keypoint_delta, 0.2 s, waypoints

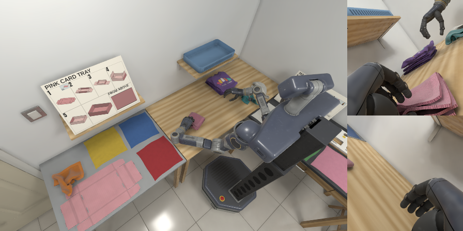R 486 1118 986, -43 90 5, -84 -42 35, 44, tips 15 17 124, 21 77 125, 4 77 125, -13 77 122, -28 79 109. L 171 1182 770, 38 74 55, -39 67 -63, 22, tips 15 -28 124, 21 -65 125, 4 -66 125, -12 -62 122, -28 -64 109. Base. Camera 1225, 2 81 58, 100 -2 0

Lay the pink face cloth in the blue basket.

R475504491507503499495499487t500499500i500501500m500501500r500500500l500501500 L498500497499502496502496502t500501500i500499500m500499500r500495500l500495500
